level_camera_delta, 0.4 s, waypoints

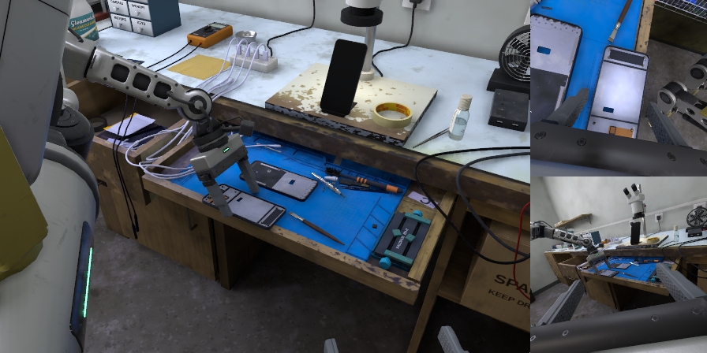R 121 408 248, -11 0 99, 99 0 11, 110. L -58 581 688, 39 86 -32, -53 -7 -85, 88. Camera 604, -1 61 80, 100 1 0

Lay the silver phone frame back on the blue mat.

R500500500 L500490500500500500501
